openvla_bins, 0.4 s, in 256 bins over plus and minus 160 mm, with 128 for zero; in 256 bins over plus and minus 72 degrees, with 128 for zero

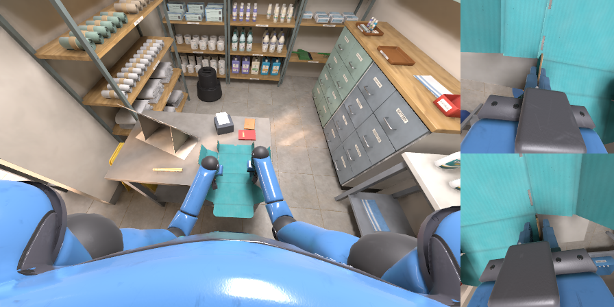R 137 120 891, 0 52 85, 100 4 -2, 24. L -85 117 885, 1 31 95, 100 4 -3, 6. Base. Camera 856, 0 -54 -84

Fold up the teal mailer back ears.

128 128 128 127 128 128 3 128 128 128 128 128 128 1 128 128 128
